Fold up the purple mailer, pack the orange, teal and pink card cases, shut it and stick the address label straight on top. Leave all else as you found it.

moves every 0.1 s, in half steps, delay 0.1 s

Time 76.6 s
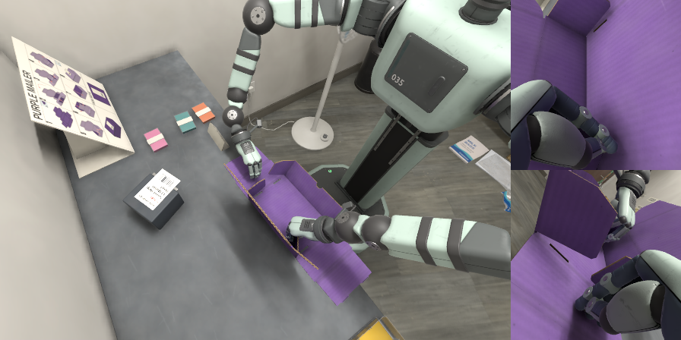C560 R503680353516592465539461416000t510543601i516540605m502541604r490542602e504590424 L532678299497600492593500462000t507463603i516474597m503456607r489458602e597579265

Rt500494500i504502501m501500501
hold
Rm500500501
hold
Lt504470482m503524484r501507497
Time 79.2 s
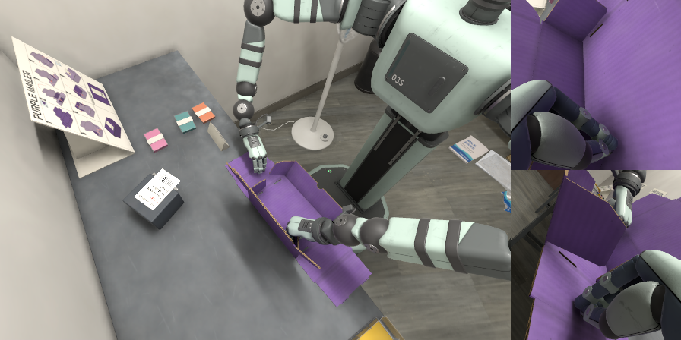C560 R506680357511592463530461413000t510538602i519541605m503545607r490542602e504588431 L531678300496600492590500456000t507466603i516470600m503457607r490461602e596579265

R498504503503490499500t504520490i498487494m501489494
R486490500503476499500t507531480i497479489m502485492
R473482490503476499500t508532477i497478487m502484490
R464480478503482499500m503484491
R451486465500490500500t508529479i499484489
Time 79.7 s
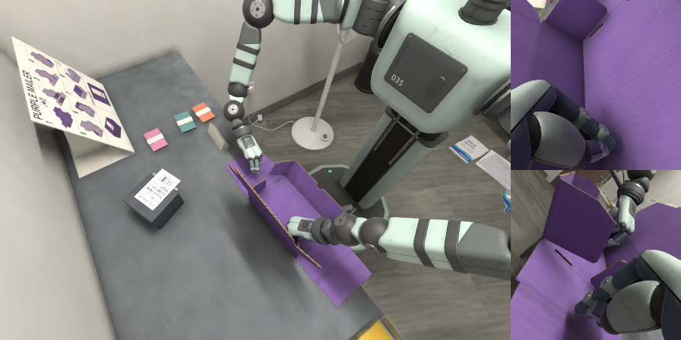C560 R502678356517593466541462417000t510545600i517534602m502544606r490542602e504588427 L531678300496600492590500456000t507466604i516470600m503457607r490461602e596579266

R439492455t507520487i499489493m503487493
R435496453500500500500
R439498455t506520486i499487492m503486492
R453504466t505513493i500491494m503491495
R471510479t503506498i501495496m503493496
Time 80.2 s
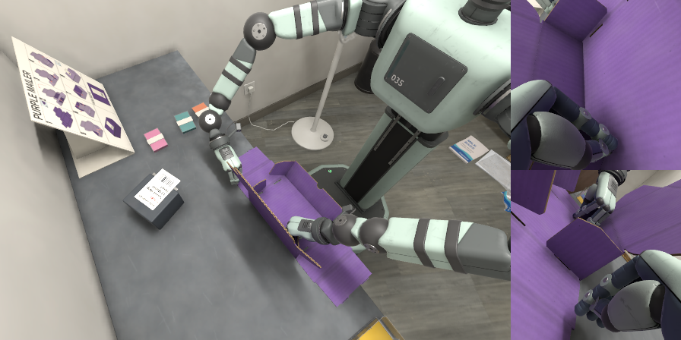C560 R486677344518593467544462419000t510549598i517534602m502542605r490542602e505597416 L531678300496600492590500456000t507466604i516470600m503457607r490461602e596579265

R485516490t502499503i502500498m502496498
R493520493t500491506i503505500m500498499
R500516500t500491504i504507501
R508506505t498489504i502505501m500498499
R514502511t498487504i502505502m500499500
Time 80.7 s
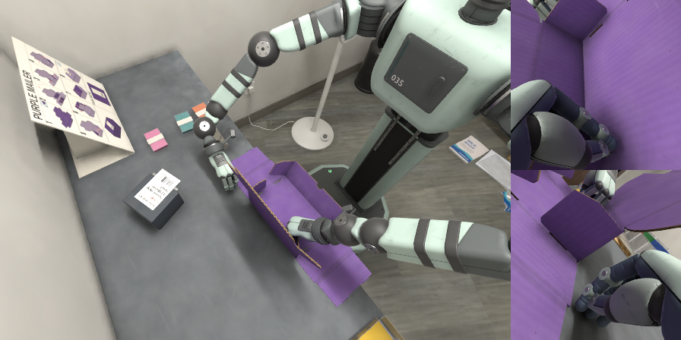C560 R483681342518592466544462419000t512548601i519537600m503543606r490542602e507606412 L531678300496600492590500456000t507466604i516470600m503457607r490461602e596579265

R519502512t498490504i502503502m500498499
R519502514500502500500t497491503
R521502515502506501500t497491503
R523502517503508499500t497488503i502504502
R520502517501508498500
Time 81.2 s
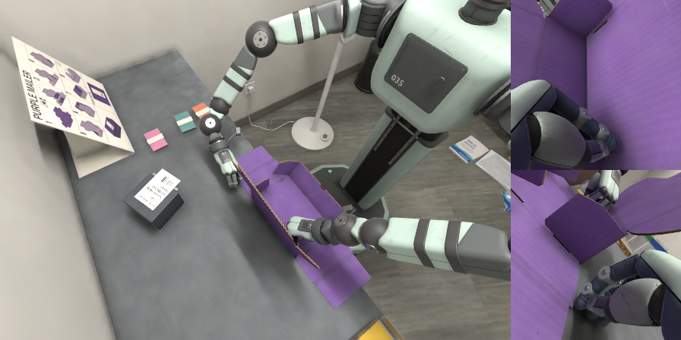C560 R487681345516593466542462417000t512546602i520538601m502543606r490542602e506601415 L531678300496600492590500456000t507466604i516470600m503457607r490461602e596579265

R517502515500506500500
R513502510500504500500t497493502i501501500m501498499
R509502508
Ri501501500
hold
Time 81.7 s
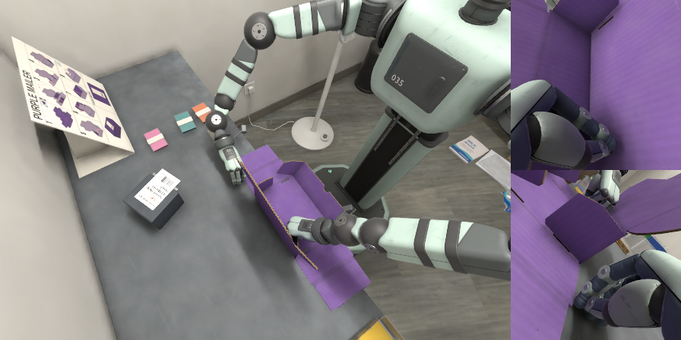C560 R489681347515592465538462416000t512545602i521539602m503542606r490542602e505597419 L531678300496600492590500456000t507466604i516470600m503457607r490461602e596579265

hold
R509490508500504500500 L502504501499500502500
R515478514498506499500 L502508501498500503500
R520472517495504497500t496493502e497476531 L504512500497500505500
R528476520493502496500e499482535 L504516500496500507500
R545480526492500497500e501478540 L504518500497500505500
